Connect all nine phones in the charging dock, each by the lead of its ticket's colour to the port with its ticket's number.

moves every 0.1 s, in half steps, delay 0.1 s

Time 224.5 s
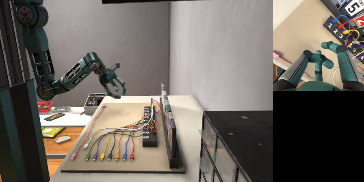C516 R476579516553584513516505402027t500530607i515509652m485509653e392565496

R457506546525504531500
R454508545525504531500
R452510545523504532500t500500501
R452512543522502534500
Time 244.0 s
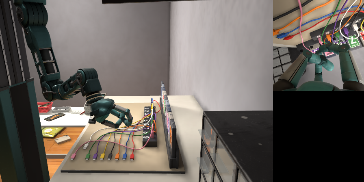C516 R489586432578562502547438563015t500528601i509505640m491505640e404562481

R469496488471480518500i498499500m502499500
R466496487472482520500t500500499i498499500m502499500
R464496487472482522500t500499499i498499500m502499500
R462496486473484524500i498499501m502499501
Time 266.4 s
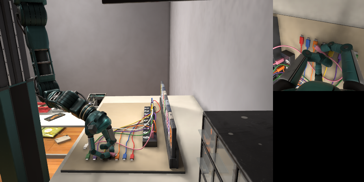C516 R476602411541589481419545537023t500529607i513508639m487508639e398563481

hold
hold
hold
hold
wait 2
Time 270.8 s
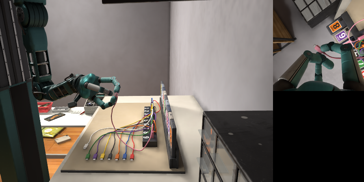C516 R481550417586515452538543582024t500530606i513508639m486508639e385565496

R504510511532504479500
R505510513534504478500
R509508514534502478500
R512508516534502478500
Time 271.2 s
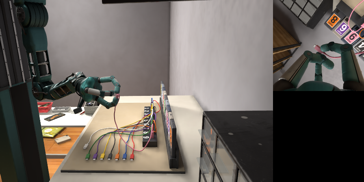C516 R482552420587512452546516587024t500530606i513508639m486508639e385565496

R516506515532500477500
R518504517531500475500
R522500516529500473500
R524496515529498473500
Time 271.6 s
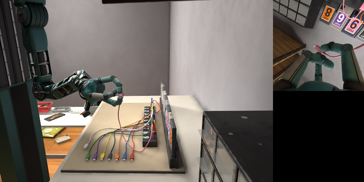C516 R485553423588508454547488587024t500530606i513508639m486508639e386565496

R528494514529496471500
R531494512529496471500
R534492513527494472500
R536490515527492474500
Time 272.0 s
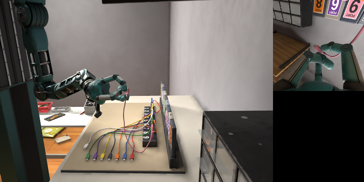C516 R490552426590498456540461583024t500530606i513508639m486508639e389565494

R540490516533490481500
R542492515537490490500
R542492513538488496500
R542494513537486500500
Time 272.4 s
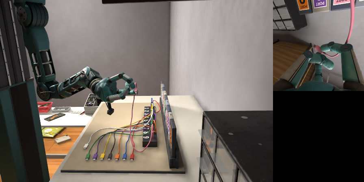C516 R498550429591494460529439574024t500530606i513508639m486508639e395564492

R540496514538486504500
R538498514538486506500
R536500515539488508500
R534500513537488510500
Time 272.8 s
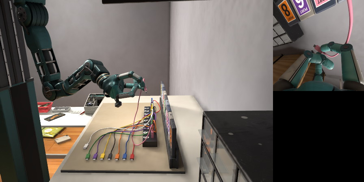C516 R507550432595505468523421557024t500530606i513508639m486508639e404563487

R533502511537490512500
R531506510537490512500
R531508510539492512500
R531508510539492512500
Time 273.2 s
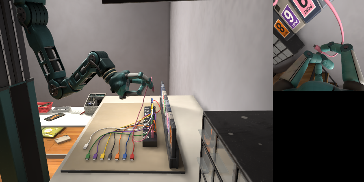C516 R513551434596518478526410536024t500530606i513508639m486508639e414559481

R531510510537494512500
R530516508537494512500
R534524507537494512500
R536532506533496511500
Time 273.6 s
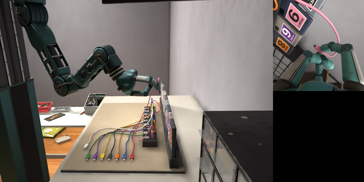C516 R520553437595530489532406512024t500530606i513508639m486508639e422554474

R536546505522498508500
R531554503
R519542502
R506520501
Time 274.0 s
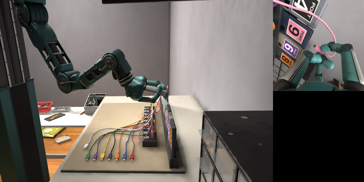C516 R527562438593536496536407497024t500530606i513508639m486508639e427550471

hold
R498502498
hold
hold
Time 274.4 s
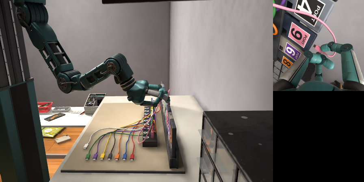C516 R528565438593536496536407497024t500530606i513508639m486508639e427550471

R502502500
R502506500
R502506500
R500506500
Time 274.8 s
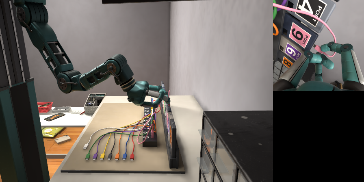C516 R528566437593536496536407497024t500530606i513508639m486508639e427550471

R498504500
hold
R500502500
R504504499
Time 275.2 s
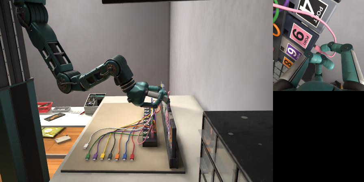C516 R528566437593536496536407497024t500530606i513508639m486508639e427550471

R502504500
R500504500
R498506500
hold
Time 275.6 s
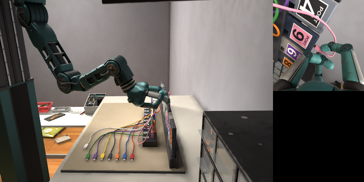C516 R528566437593536496536407497024t500530606i513508639m486508639e427550471

R500506500500500500500
hold
hold
hold
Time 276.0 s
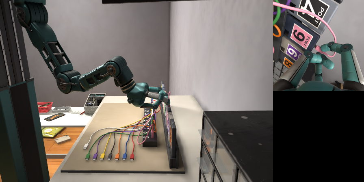C516 R528567437593536496536407498024t500530606i513508639m486508639e427550472

hold
R500504500
R500506500
R500508500
R500508500
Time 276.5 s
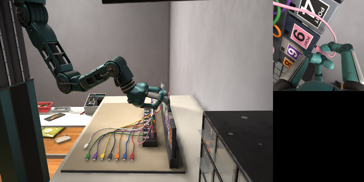C516 R528567437593536496536407498024t500530606i513508639m486508639e427550472

R502508500
R502508500
R502508500
R500508500
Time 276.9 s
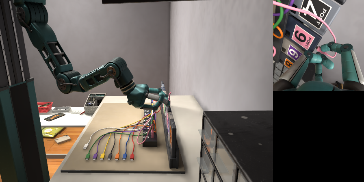C516 R528568437593536496536407498024t500530606i513508639m486508639e426551472

hold
hold
hold
hold
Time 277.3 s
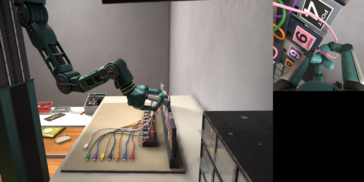C516 R528569437593536496536407498024t500530606i513508639m486508639e426551472

hold
R492498502t500499500
R484496501i496497497m504498497
R474494502
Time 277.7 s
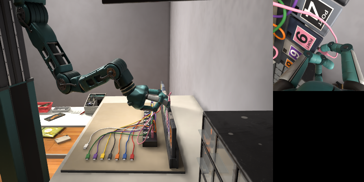C516 R527569438593536496536407497023t500530606i513507639m486508639e426551472

R467492501t500499500
R459484501499500504500
R460474503500500510500t500499500
R486464501499502516500
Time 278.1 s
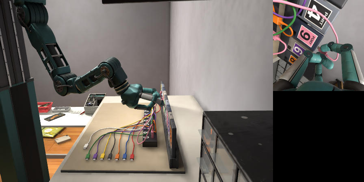C516 R521568438593537496537407498023t500528606i513507639m486508639e422553473

R514460497500502518500
R522472499499500513500
R512490499499500506500
hold
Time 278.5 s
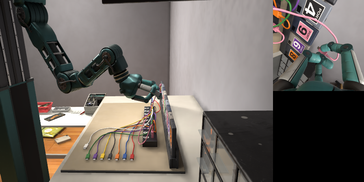C516 R521561438588546495546411498022t500528606i513507639m486508639e428549471

hold
hold
hold
hold
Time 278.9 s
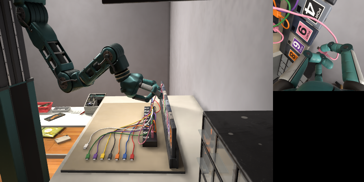C516 R521561438588547495547412497022t500528606i513507639m486508639e428549470

Rt500501498
Rt500501499
hold
Rt500501501
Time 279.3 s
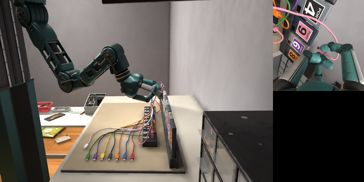C516 R521561438588547495547412497023t500529605i513507639m486508639e428549470

hold
Rt500500502
Rt500500501i509505500m491505500
Ri510506507m491505507
Rt500500498i506504506m495503506
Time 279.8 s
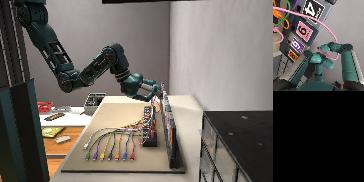C516 R521561438588547495547412497024t500529607i513508639m486508639e428549470

Ri494497503m506496503
Ri491495502m509495502
Ri492495502m508495502
Rt500500501i496498503m504497503
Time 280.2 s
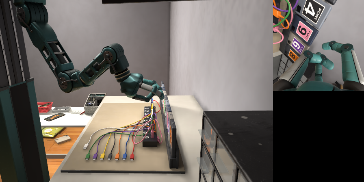C516 R521561438588547495547412497027t500529605i515509645m484509645e428549470

Ri499500504m501499504
Rt500500502i502501505m498501505
Ri503502504m497502504
Ri502501503m498501503
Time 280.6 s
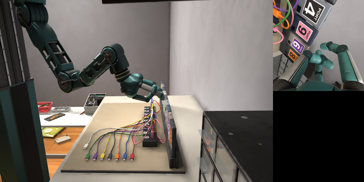C516 R521561438588547495547412497023t500529606i513508650m487508650e428549470

Rm499501501
Rt500500499
R494502501t500500498
R462512512501500504500
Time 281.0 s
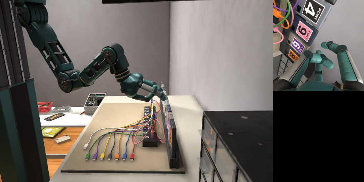C516 R521561438588547495547412497026t500529606i515509653m485509652e428549470

R430526525502500508500
R421546544501500512500
R434558555501500516500t500500501
R452572562502500520500t500500502
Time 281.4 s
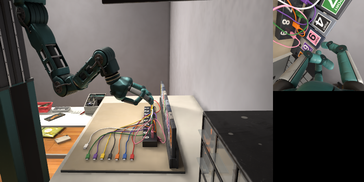C516 R508568444585552495552415497026t500529605i515509653m485509652e421555475

R468580558500500520500
R489582545499500516500
R507574531501500512500
R510546516
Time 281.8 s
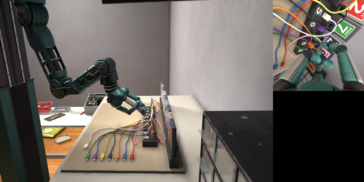C516 R503584455578563495562422496026t500529607i515509653m485509652e414559482

R504518507
hold
hold
hold
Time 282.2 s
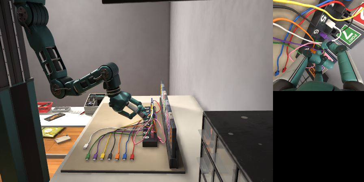C516 R504588456577564496564423496026t500529607i515509653m485509652e414559484

hold
R505506497
R511512494
R513514493498500502500
R511514494
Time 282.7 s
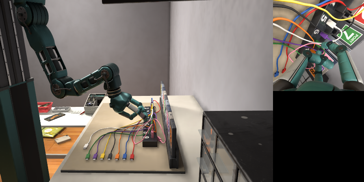C516 R505589456577564496564423496026t500529607i515509653m485509652e415559483

R510512498
R510510498
R508506500
R508506500
